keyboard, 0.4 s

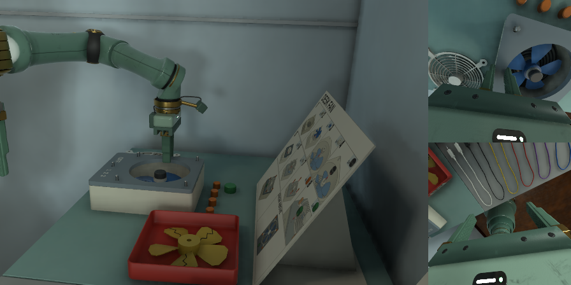R -293 192 401, 0 100 0, -37 0 -93, 110. L -109 350 936, -1 100 0, -11 0 -99, 21. Base. Camera 1205, 1 31 95, 100 -3 0

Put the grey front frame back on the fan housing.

L> f1 z14
